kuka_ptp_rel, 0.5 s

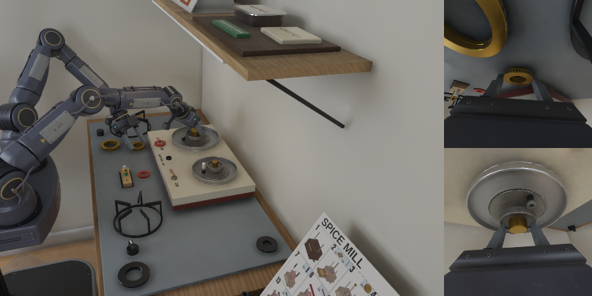R joints -40 79 -46 37 37 46 -17, 724 134 127, 51 29 -81, -50 87 -1, 53. L joints 44 35 30 111 -2 19 -74, 491 239 35, 38 -45 -81, 76 65 0, 63. Torso joints 474. Base. Camera 348 -1190 827, 31 81 -50, 94 -33 4

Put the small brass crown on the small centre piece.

R: PTP_REL {A1 0.01, A2 -1.63, A3 -0.69, A4 -1.64, A5 -1.06, A6 3.00, A7 1.42}
L: PTP_REL {A1 -2.62, A2 -8.20, A3 1.78, A4 -1.20, A5 2.21, A6 7.59, A7 4.58}
L: GRIP(56.9)
